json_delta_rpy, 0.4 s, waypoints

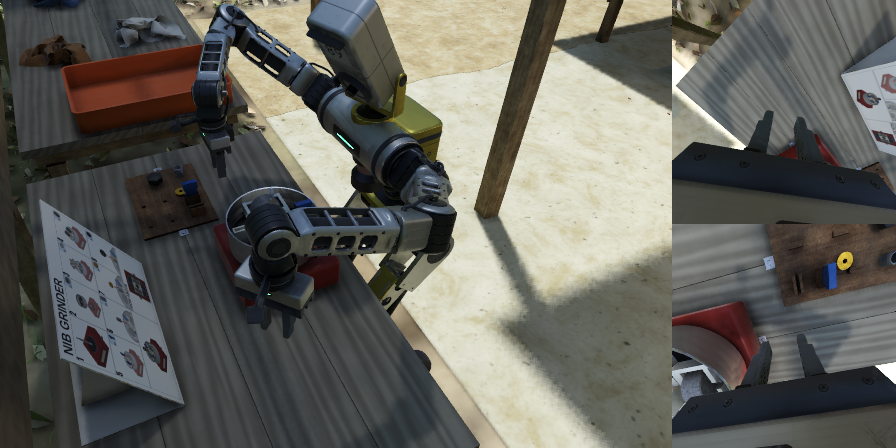R 378 -171 176, -1 1 -100, -8 -100 -1, 36. L 500 410 281, 0 0 -100, 58 -82 0, 30. Base. Camera 709 898 990, -40 -62 -68, -86 52 3

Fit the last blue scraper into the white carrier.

{"right": {"position": {"x": 56.5, "y": -104.9, "z": -65.9}, "rotation": {"roll": -0.2, "pitch": -0.2, "yaw": -0.1}}, "left": {"position": {"x": 0.0, "y": 0.0, "z": 0.1}}}
